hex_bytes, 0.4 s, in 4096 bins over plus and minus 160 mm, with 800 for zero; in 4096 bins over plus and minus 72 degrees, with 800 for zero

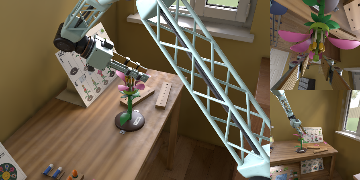R 35 684 1117, 85 52 9, -11 0 99, 44. Base. Camera 943, 1 57 82, 100 -1 0

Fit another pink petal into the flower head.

81680080F800800800B0E800800800
